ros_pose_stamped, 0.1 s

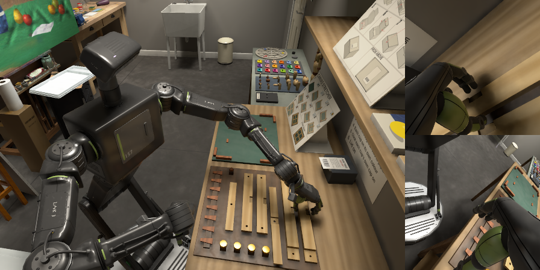R 346 -99 154, 0 1 -100, -62 78 0, 96, tips 15 -12 123, 21 106 124, 4 106 125, -13 107 122, -28 104 102. L 674 281 40, 0 0 -100, -91 -41 0, 47, tips 15 -15 124, 23 -78 125, 6 -78 125, -10 -40 66, -22 -39 60. Base. Camera 707 -465 926, -45 65 -61, 83 55 -3
right_pose: {position: {x: 0.3465, y: -0.0986, z: 0.1544}, orientation: {x: -0.331, y: 0.944, z: 0.003, w: 0.002}}
right_gripper: {position: 0.0960}
right_thumb: {thumb_x: 0.0150, thumb_y: -0.0121, thumb_z: 0.1231}
right_index: {index_x: 0.0211, index_y: 0.1057, index_z: 0.1242}
right_middle: {middle_x: 0.0040, middle_y: 0.1063, middle_z: 0.1253}
right_ring: {ring_x: -0.0125, ring_y: 0.1067, ring_z: 0.1216}
right_little: {little_x: -0.0281, little_y: 0.1044, little_z: 0.1022}
left_pose: {position: {x: 0.6736, y: 0.2812, z: 0.0396}, orientation: {x: -0.840, y: 0.543, z: 0.001, w: 0.002}}
left_gripper: {position: 0.0473}
left_thumb: {thumb_x: 0.0151, thumb_y: -0.0155, thumb_z: 0.1242}
left_index: {index_x: 0.0233, index_y: -0.0778, index_z: 0.1250}
left_middle: {middle_x: 0.0060, middle_y: -0.0779, middle_z: 0.1252}
left_ring: {ring_x: -0.0099, ring_y: -0.0403, ring_z: 0.0663}
left_little: {little_x: -0.0217, little_y: -0.0392, little_z: 0.0598}
base: {forward: 0.0000, left: 0.0000, turn_left: 0.000}

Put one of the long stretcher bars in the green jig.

right_pose: {position: {x: 0.3465, y: -0.0987, z: 0.1544}, orientation: {x: -0.331, y: 0.944, z: 0.003, w: 0.001}}
right_thumb: {thumb_x: 0.0149, thumb_y: -0.0120, thumb_z: 0.1231}
right_ring: {ring_x: -0.0126, ring_y: 0.1067, ring_z: 0.1216}
left_pose: {position: {x: 0.6739, y: 0.2803, z: 0.0354}, orientation: {x: -0.840, y: 0.543, z: 0.000, w: 0.002}}
left_gripper: {position: 0.0476}
left_thumb: {thumb_x: 0.0152, thumb_y: -0.0152, thumb_z: 0.1242}
left_index: {index_x: 0.0234, index_y: -0.0781, index_z: 0.1248}
left_middle: {middle_x: 0.0060, middle_y: -0.0781, middle_z: 0.1252}
left_ring: {ring_x: -0.0099, ring_y: -0.0397, ring_z: 0.0659}
left_little: {little_x: -0.0215, little_y: -0.0390, little_z: 0.0600}
